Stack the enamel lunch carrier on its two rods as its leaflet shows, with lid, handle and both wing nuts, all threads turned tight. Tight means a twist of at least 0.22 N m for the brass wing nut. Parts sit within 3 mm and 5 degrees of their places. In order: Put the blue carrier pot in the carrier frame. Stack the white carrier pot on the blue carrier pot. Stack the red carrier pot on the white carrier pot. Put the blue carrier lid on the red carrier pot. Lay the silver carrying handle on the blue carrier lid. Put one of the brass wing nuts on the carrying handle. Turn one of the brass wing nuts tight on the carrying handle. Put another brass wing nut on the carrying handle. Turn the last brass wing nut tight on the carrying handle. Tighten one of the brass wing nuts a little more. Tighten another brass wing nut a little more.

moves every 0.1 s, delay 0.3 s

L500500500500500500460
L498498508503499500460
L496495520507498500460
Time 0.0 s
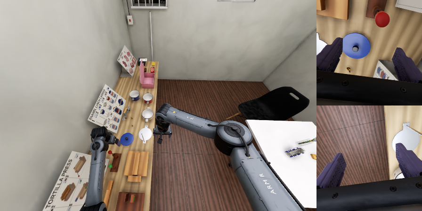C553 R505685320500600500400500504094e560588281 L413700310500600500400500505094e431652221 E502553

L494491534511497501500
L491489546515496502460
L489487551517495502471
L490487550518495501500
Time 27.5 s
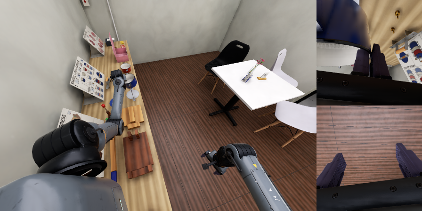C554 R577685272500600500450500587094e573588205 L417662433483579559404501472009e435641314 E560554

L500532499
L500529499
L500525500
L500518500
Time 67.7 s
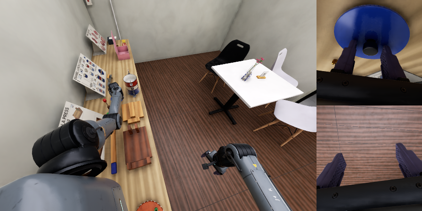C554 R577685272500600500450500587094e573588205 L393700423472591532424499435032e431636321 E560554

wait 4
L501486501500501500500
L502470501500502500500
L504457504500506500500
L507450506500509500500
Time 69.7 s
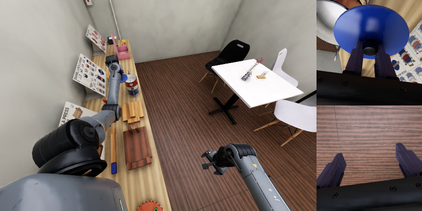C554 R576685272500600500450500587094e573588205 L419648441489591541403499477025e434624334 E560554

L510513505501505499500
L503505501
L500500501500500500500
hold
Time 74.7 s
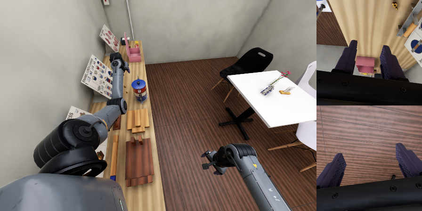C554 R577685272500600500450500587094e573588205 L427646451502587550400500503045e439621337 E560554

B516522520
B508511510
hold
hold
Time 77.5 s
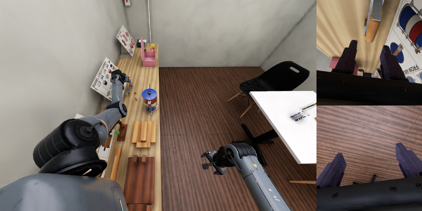C554 R577685272500600500450500587094e573588205 L422678452508582557401500515045e438625333 E560554

L500515500
L500508500
L500503500
hold
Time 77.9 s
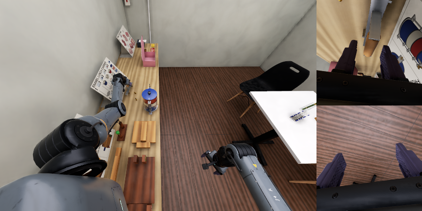C554 R577685272500600500450500587094e573588205 L422686452509582557401500515045e437624334 E560554

L500500500500500500460
L500500500500500500460
L500500499500500500460
L500500500500500500462
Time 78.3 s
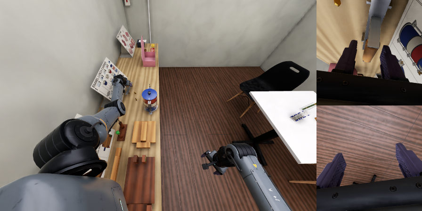C554 R577685272500600500451500587094e573588205 L422687452508582557401500515045e436624334 E560554

hold
hold
hold
hold
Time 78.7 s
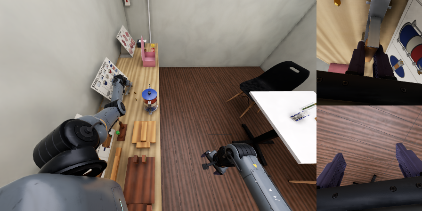C554 R577685272500600500450500587094e573588205 L422687452509582557401500515019e436624334 E560554

L501486499500499500500
L501470499
L501455499500497500500
L501447498500495500500
L502444496500495500500
L502444496500495500500
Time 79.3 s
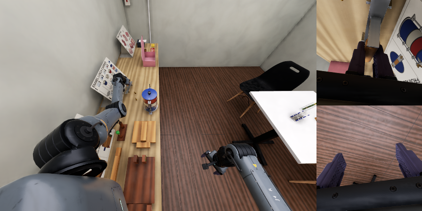C554 R577685272500600500451500587094e573588205 L423679452508582557401500514019e439627332 E560554

L502444496501495500500
L502444497501495500500
L502449497500495500500
L501455497500495500500
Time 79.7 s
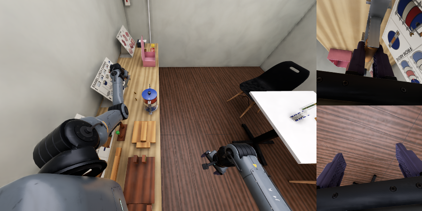C554 R577685272500600500450500587094e573588205 L423658450504582557400500507019e441628331 E560554

L501467498
L501480499500498500500
L500490500
hold
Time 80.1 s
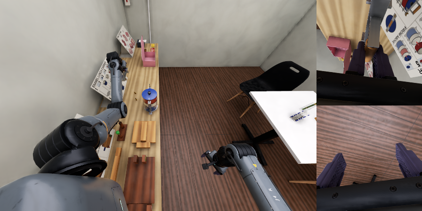C554 R577685272500600500450500587094e573588205 L424636448499582557400500499019e439625334 E560554

hold
hold
B502494500
B505484500
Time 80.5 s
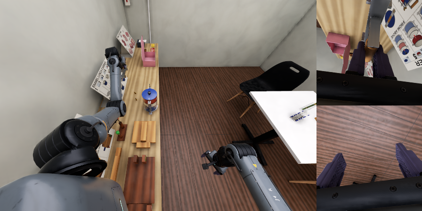C554 R576685272500600500450500587094e573588205 L424631448498582557400500497019e438624335 E560554

L502501498 B509473500
B512462500
B515453500
B517447500
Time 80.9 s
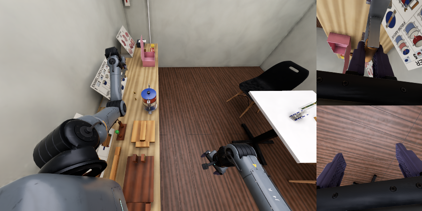C554 R576685272500600500450500587094e572588206 L424631448498582557400500498019e437623336 E560554

B519443501
B520440501
B520439500
B519441500
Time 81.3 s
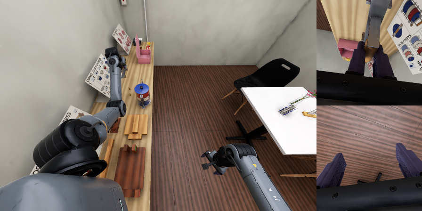C554 R577685272500600500451500587094e571588207 L425631448498582557400500498019e436624337 E560554

B518445500
B516451500
B513459500
B510468501
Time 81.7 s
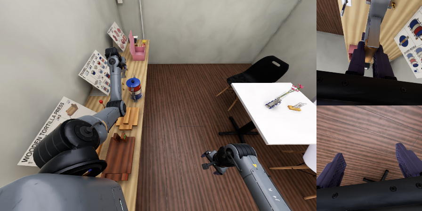C554 R577684272500600500451500587094e571588207 L425632447498582557400500497019e436624337 E560554

B507478500
B504489500
hold
hold
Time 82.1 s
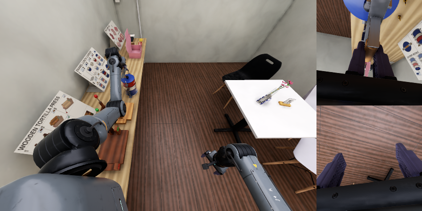C554 R577684272500600500450500587094e573588205 L425632447498582557400500497019e438624335 E560554

hold
hold
hold
hold
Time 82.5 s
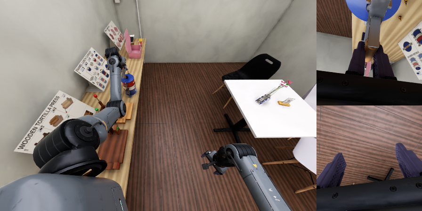C554 R576685272500600500450500587094e574588205 L424631448498582557400500497019e438624335 E560554

hold
L502507500
L503515501
L504518501501501500500
L503514501
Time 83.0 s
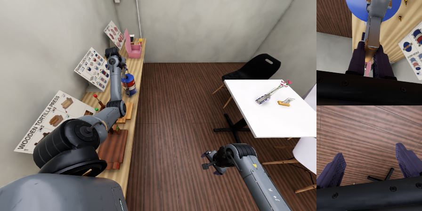C554 R576685272500600500450500587094e573588205 L424631448498582557400500497019e438624335 E560554

L501507500
hold
L500499500
hold
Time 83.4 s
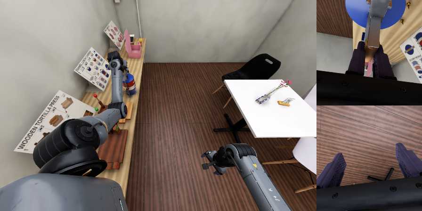C554 R577685272500600500451500587094e573588205 L426638448499582558400500498019e439626333 E560554

hold
L500501501
L499503502499500499500
L499505501
L500505500
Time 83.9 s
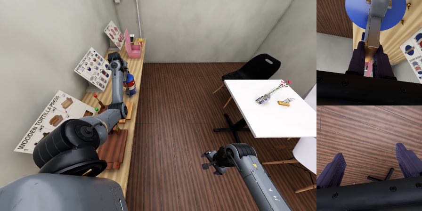C554 R577685272500600500450500587094e573588205 L426639448499582558400500498019e440626333 E560554

L501505500
L500504500
hold
L500500500
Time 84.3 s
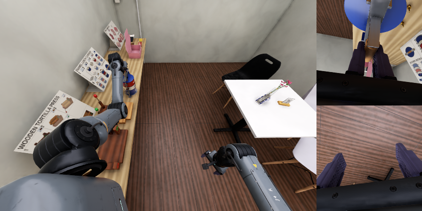C554 R576685272500600500450500587094e573588205 L426641448500582557400501498019e440626333 E560554

hold
hold
L499502500
L499505501500500501523
hold
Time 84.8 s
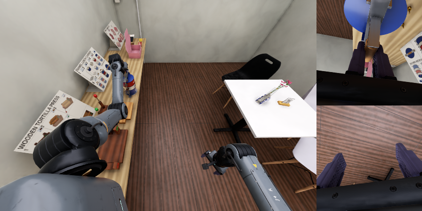C554 R577685272500600500450500587094e573588205 L426642448500582557400501498019e440626332 E560554

L500501500
hold
hold
hold
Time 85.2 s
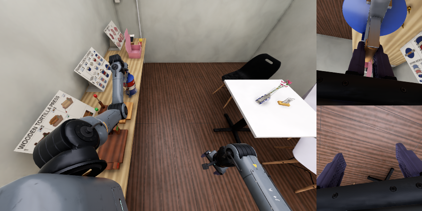C554 R577685272500600500450500587094e573588205 L426643448499582557400500498019e440627332 E560554

hold
hold
L500487500500500500488
L503475500500501500500
L520475500500504500500
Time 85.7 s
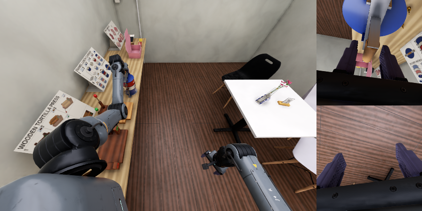C554 R576685272500600500450500587094e573588205 L426644448499582557400500498042e440627332 E560554

L539485499500508500500
L549496499500509499500
L552504499500508499500
L552506499500507500500
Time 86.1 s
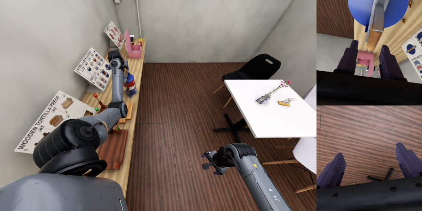C554 R576685272500600500450500587094e574588205 L429636448500582557400500501034e441625334 E560554

L549506499500507500500
L537505500500506500500
L525504500500504500500
L512501500
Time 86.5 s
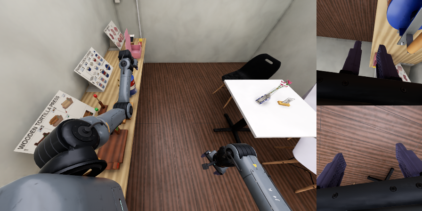C554 R576685272500600500450500587094e573588205 L452636448508582557401500513030e448625333 E560554

hold
L500500500
hold
B500501500
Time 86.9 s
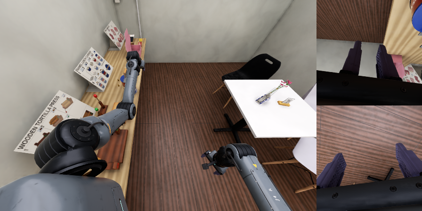C554 R577685272500600500450500587094e573588205 L464637447511582556402500519030e452625333 E560554

B500506502
L500500500 B500514506
B500525510
B500535513
B500543517
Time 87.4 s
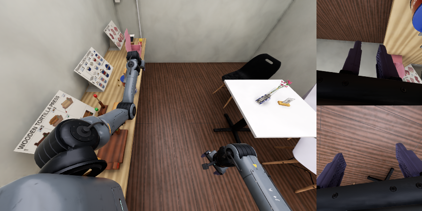C554 R577684272500600500451500587094e573588205 L464638447511582556402500519030e452625333 E560554

B500551520
B500557522
B499562524
B499565526
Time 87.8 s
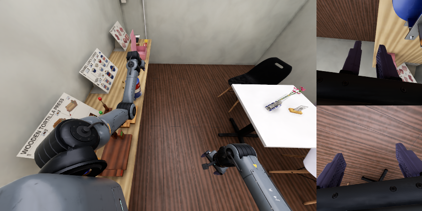C554 R577684272500600500450500587094e573588205 L464637447511582556402500519030e452625333 E560554

B499566526
B499566526
B499565525
B499562524
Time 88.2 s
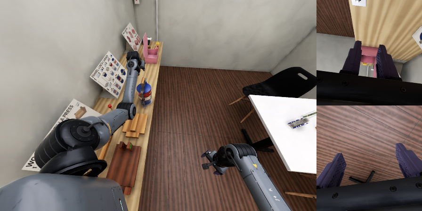C554 R577684272500600500450500587094e573588205 L464637447511582556402500519030e452625333 E560554

B499556522
B500550520
B500543517
B500535514
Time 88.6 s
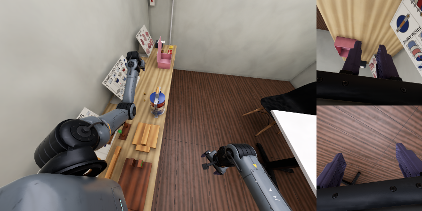C554 R576685272500600500450500587094e573588205 L464637448511582556402500519030e452625332 E560554

B500525510
B500515506
hold
hold
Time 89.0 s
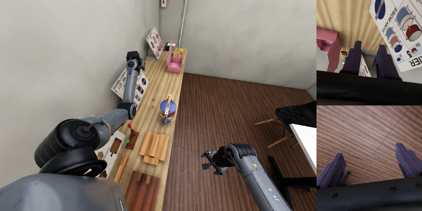C554 R576685272500600500451500587094e573588205 L464637448511582556402500519030e452625332 E560554

hold
hold
hold
hold
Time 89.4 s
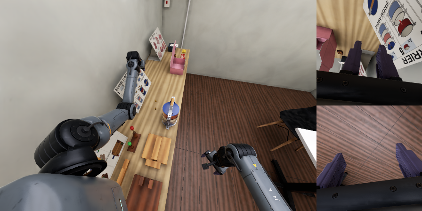C554 R577685272500600500451500587094e573588205 L464637447511582556402500519030e452625333 E560554

hold
L506510493497496499500
L512522485493492499500
L519534476489488498500
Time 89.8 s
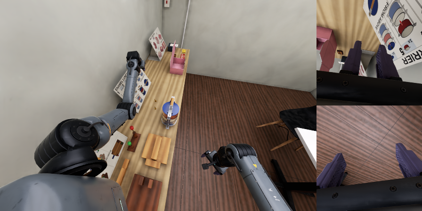C554 R577685272500600500450500587094e573588205 L464637447511582556402500519030e452625333 E560554

L524542470486484498500
L526546467485483498500
L527546466485482497500
L527546466484482497500
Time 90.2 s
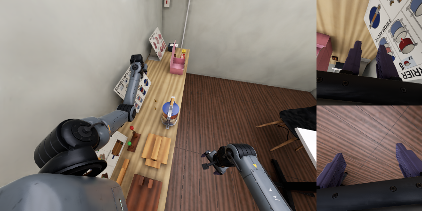C554 R576685272500600500450500587094e573588205 L469646441507587549400503508030e452628330 E560554

L527545467484483498500
L527545468484483498500
L525546469485483497500
L518541477487485497500
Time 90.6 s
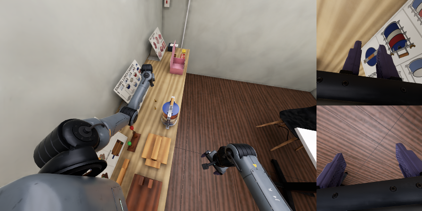C554 R576685272500600500450500587094e573588205 L480667426500596528402506480030e455630327 E560554

L511534486489488498500
L505519494494493499500
hold
hold
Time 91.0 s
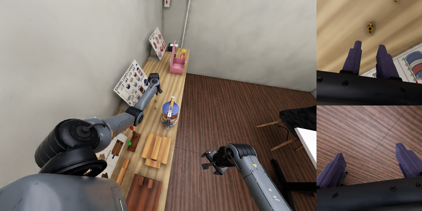C554 R577685272500600500450500587094e573588205 L491687413499600505411502455030e464628326 E560554

L500500500
L500501500
L500510500
L500520499500501500500
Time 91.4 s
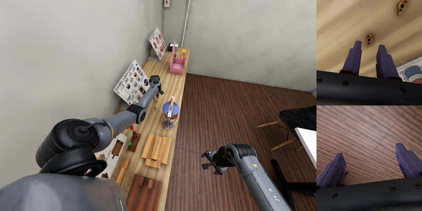C554 R576685272500600500450500587094e573588205 L492691412500600500414500449030e466626328 E560554

L501523499
L501519500
L500511501
hold
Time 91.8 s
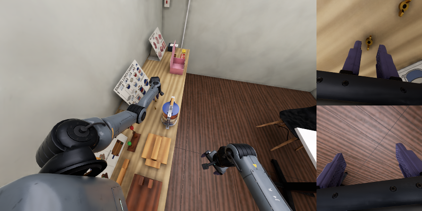C554 R576685272500600500450500587094e573588205 L492696412500600500413500450030e467625328 E560554

hold
hold
L500500500500500500470
hold
